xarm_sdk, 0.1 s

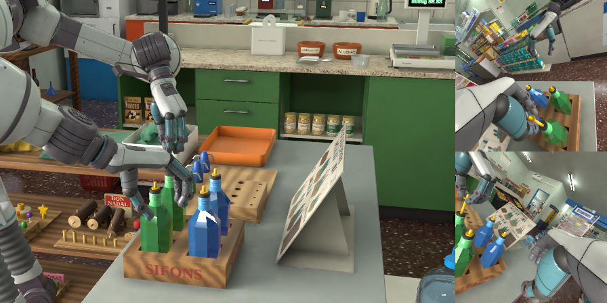R 481 -445 256, 30 10 -95, 89 32 32, 49, tips 22 23 153, 30 93 154, 6 93 154. L 485 -133 278, 2 5 -100, -50 87 4, 10, tips 21 -40 153, 34 -71 155, 10 -70 155. Camera 538 -1571 743, 6 95 -32, 100 -6 1
right.set_servo_cartesian([480.5, -445.3, 255.6, 161.4, 0.2, 109.5])
right.set_gripper_position(353)
right.move_thumb(21.5, 23.2, 153.0)
right.move_index(29.7, 93.3, 154.4)
right.move_middle(6.0, 92.8, 154.0)
left.set_servo_cartesian([485.1, -133.0, 277.9, 177.9, 2.3, -150.2])
left.set_gripper_position(72)
left.move_thumb(21.3, -40.2, 153.5)
left.move_index(33.7, -71.4, 154.5)
left.move_middle(9.5, -70.1, 154.7)

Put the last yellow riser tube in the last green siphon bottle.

right.set_servo_cartesian([480.4, -445.6, 255.6, 161.4, 0.1, 109.5])
right.set_gripper_position(355)
right.move_thumb(21.6, 23.1, 152.9)
right.move_index(29.7, 93.4, 154.1)
right.move_middle(6.0, 92.6, 154.2)
left.set_servo_cartesian([485.0, -133.2, 242.6, 178.2, 2.4, -150.2])
left.set_gripper_position(0)
left.move_thumb(21.5, -45.7, 151.6)
left.move_index(33.1, -68.9, 153.7)
left.move_middle(9.3, -67.4, 153.6)
